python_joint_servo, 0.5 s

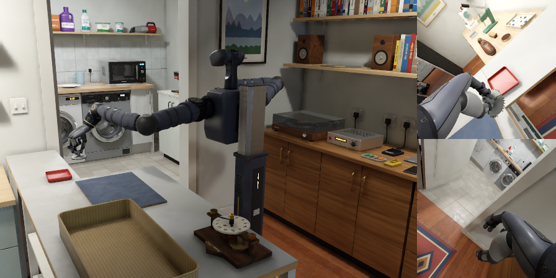R joints 126 69 -115 137 70 -73 71, 437 -240 193, 0 0 -100, 100 0 0, 52, tips 15 13 125, 24 80 125, 6 80 126, -10 40 66, -22 39 60. L joints 105 107 -99 94 53 -79 65, 336 730 135, 0 -1 -100, -25 -97 1, 5, tips 15 -34 124, 23 -51 125, 7 -58 125, -10 -42 56, -22 -42 51. Torso joints 640. Base. Camera -1427 1394 666, 74 -62 -25, -64 -77 1
right.servo_j([2.205, 1.211, -2.011, 2.395, 1.226, -1.270, 1.236])
right.gripper.move(0.052)
right.move_thumb(0.015, 0.013, 0.125)
right.move_index(0.024, 0.080, 0.125)
right.move_middle(0.006, 0.080, 0.126)
right.move_ring(-0.010, 0.040, 0.066)
right.move_little(-0.022, 0.039, 0.060)
left.servo_j([1.838, 1.860, -1.732, 1.640, 0.929, -1.378, 1.128])
left.gripper.move(0.005)
left.move_thumb(0.015, -0.034, 0.124)
left.move_index(0.023, -0.051, 0.125)
left.move_middle(0.007, -0.058, 0.125)
left.move_ring(-0.010, -0.042, 0.056)
left.move_little(-0.022, -0.042, 0.051)
torso.move(0.640)
base.move(0.000, 0.000, 0.000)

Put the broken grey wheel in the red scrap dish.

right.servo_j([2.205, 1.210, -2.011, 2.395, 1.227, -1.270, 1.236])
right.move_thumb(0.015, 0.013, 0.124)
right.move_middle(0.006, 0.080, 0.125)
right.move_little(-0.021, 0.039, 0.060)
left.servo_j([1.826, 1.858, -1.732, 1.593, 0.917, -1.365, 1.145])
left.gripper.move(0.000)
left.move_thumb(0.014, -0.041, 0.122)
left.move_index(0.024, -0.051, 0.126)
left.move_middle(0.006, -0.051, 0.123)
